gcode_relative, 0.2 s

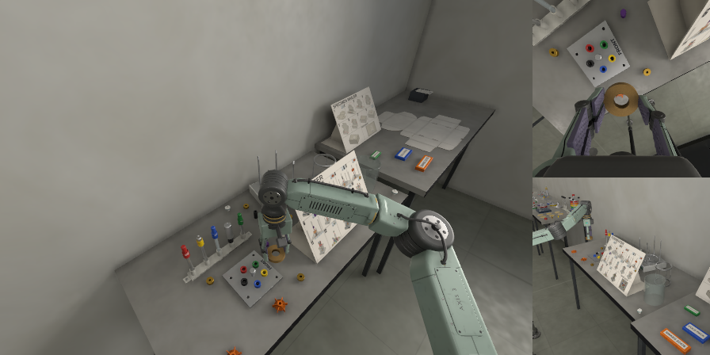R 733 167 227, 0 0 -100, -11 -99 0, 53. Base. Camera 299 314 862, 76 -23 -61, -32 -95 -4

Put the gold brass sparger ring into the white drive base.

G91 G1 X0.0 Y0.0 Z0.0 A0.0 B0.0 C0.0 S41.9
M100 (base) 5.6 -4.1 0.3
